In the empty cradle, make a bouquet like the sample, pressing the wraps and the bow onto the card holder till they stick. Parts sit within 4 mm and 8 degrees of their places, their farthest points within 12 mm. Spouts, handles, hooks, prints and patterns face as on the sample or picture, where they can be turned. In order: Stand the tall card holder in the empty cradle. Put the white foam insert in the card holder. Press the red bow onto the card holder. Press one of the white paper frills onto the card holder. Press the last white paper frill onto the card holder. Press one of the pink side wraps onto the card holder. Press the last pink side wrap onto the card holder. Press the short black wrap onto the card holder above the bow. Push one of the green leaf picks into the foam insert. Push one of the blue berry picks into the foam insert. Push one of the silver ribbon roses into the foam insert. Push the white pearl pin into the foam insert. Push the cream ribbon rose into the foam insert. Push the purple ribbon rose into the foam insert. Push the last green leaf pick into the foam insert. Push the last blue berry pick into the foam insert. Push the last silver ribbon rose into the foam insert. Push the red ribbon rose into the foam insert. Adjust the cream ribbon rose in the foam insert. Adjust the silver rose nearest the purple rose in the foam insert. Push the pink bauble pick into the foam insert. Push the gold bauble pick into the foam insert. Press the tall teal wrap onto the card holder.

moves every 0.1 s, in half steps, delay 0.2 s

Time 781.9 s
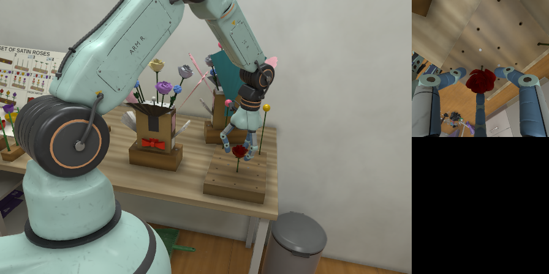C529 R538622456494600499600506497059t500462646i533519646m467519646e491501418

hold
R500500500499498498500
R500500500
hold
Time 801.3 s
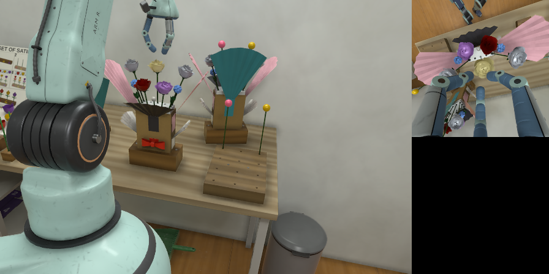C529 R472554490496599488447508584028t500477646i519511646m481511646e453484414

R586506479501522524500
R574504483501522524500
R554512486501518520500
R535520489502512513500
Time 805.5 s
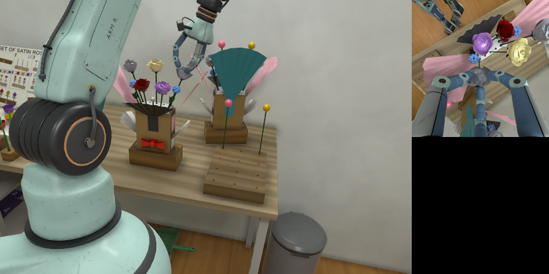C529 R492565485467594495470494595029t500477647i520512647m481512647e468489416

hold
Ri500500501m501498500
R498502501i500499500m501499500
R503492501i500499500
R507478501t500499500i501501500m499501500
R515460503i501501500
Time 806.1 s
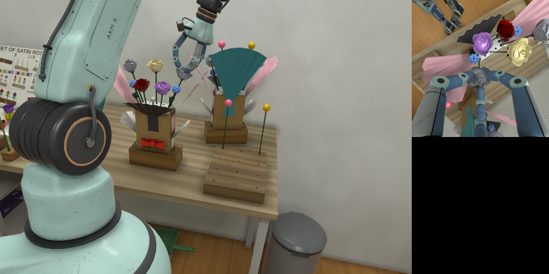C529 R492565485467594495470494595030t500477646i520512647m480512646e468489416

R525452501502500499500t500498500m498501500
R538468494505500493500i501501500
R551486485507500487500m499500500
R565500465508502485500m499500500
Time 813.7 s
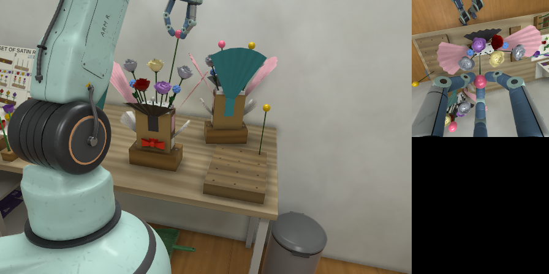C529 R486541489481598492439495579020t500481646i516509646m485509646e462486415

R497512499
R497512499
R499508498
hold
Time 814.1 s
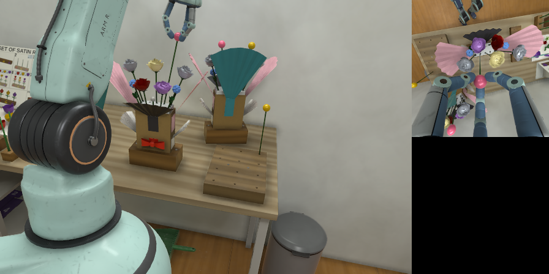C529 R486543489481598492439495579020t500481646i516509646m484509646e462486414

hold
hold
R498506501t500513494i484490491m516490491
R497510499t500514493m517490490
R497518499
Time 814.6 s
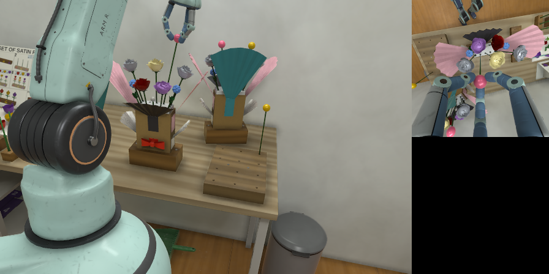C529 R485544488481598492439495579020t500481646i516509646m484508646e462486414

R495524498i483490490
R495528498
R495526498
R495522498
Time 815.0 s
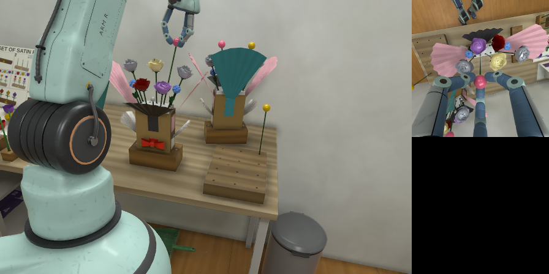C529 R485548488481598492439495579020t500481645i516509646m485509646e461485414

R496518500
R497514499
R497512499
hold
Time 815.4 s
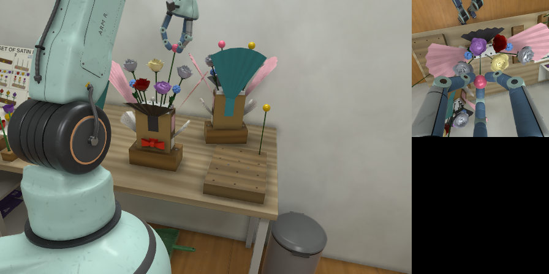C529 R484552488481598492439495579020t500481645i516508646m485509646e461485413

hold
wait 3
R497506499
hold
hold
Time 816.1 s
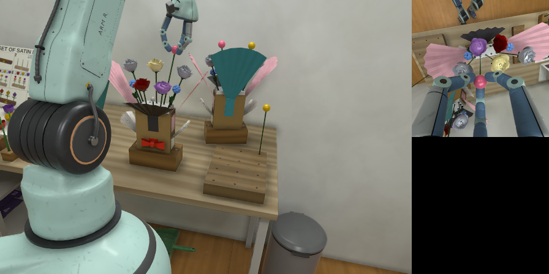C529 R484553488481598492439495579020t500481645i516508646m485508646e460485413

R500504500
hold
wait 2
R498506501
hold
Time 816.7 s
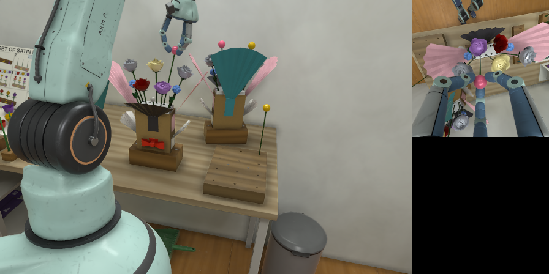C529 R484553488481598492439495579020t500481645i516508646m485508646e460485413

hold
R498504501t500510495i487493493m512492493
R498502501t500504499i496497498m504497498
Rt500499500i501500500m499501500
Rt500497500i503501500m498502500
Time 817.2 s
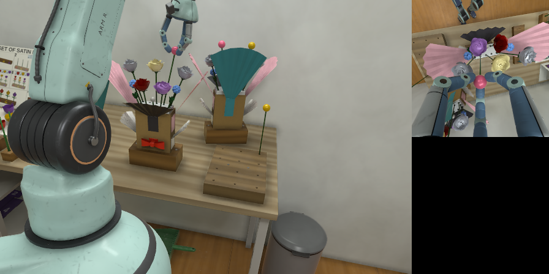C529 R484553488481598492439495579020t500481645i516509646m485508646e460485413

Rt500496500i503502500m497502500
hold
Rt500499500i502502500m497502500
Rt500499500i502502500m497502500
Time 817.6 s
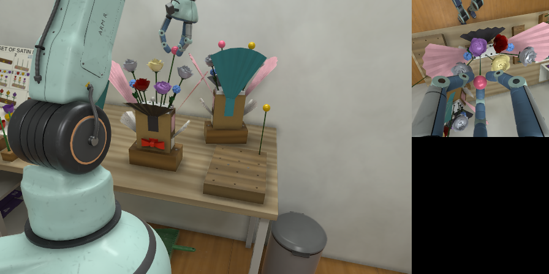C529 R483553488481598492439495579025t500479646i518509646m483510646e460485413

R500496500t500499501
R503486501t500498501i502501501m498501501
R505476502
R508462503
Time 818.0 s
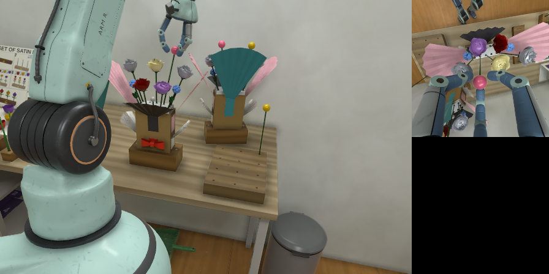C529 R483553488481598492439495579031t500476646i520512646m479512646e460485413

R513454503499502498500
R527464500501506497500
R543484496501510497500
R563510495502514495500
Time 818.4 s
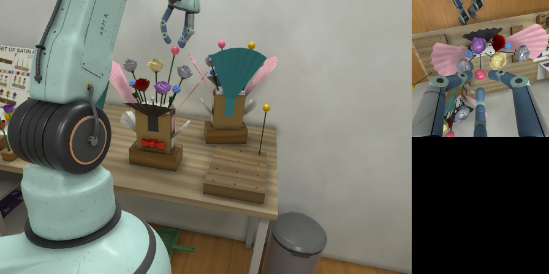C529 R485545488482598492439495579034t500475647i522512647m478513647e461486414

R581532497501520493500
R589546499500520491500
R591554503500518491500
R591556503501518493500
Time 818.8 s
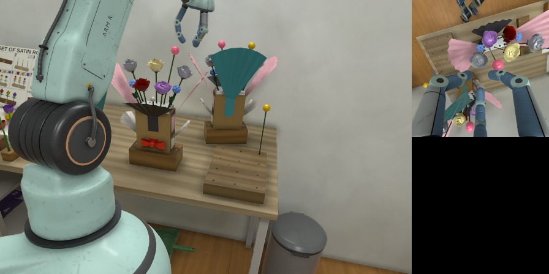C529 R498546487485599495448497585034t500475647i522512647m478513647e466487415

R589556504501518493500
R589558502501516493500
R589558502501514493500
R590556501501514493500
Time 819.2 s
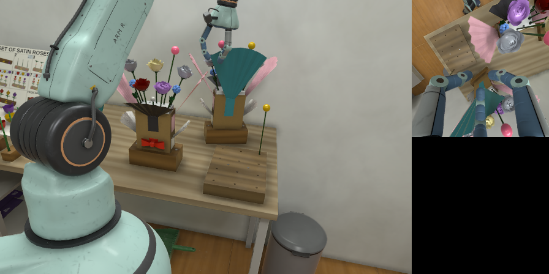C529 R518558488489599496460499592034t500475647i522512647m478513647e475493419

R592554500503516492500
R593550498503516492500
R594548495501516493500
R589548493501516493500
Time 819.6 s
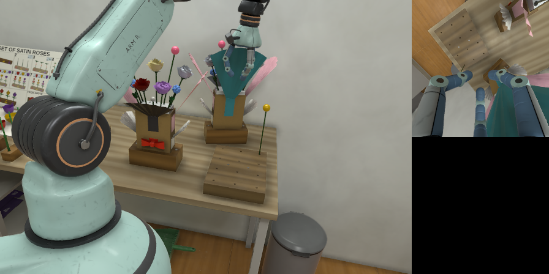C529 R538571488493600498471500596034t500475647i522512647m478513647e486503423

R580548493501516493500
R557546493501512493500
R533546494500506496500
R514546497
